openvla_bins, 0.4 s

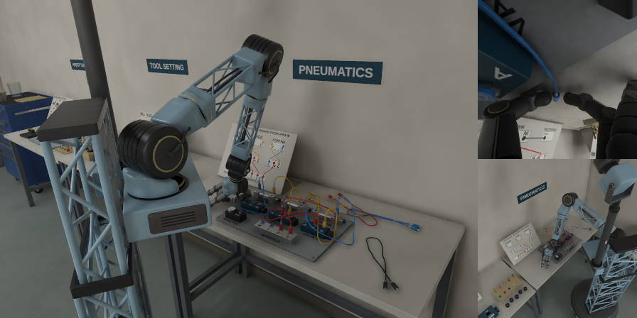R -29 194 1663, -9 63 77, -99 3 -15, 19, tips 0 -22 157, 30 123 158, 0 21 160, -30 123 158. Camera 795, -6 -93 -37

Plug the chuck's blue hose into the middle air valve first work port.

128 128 128 128 128 128 10 128 132 128 128 128 128 128 123 128 128 128 128
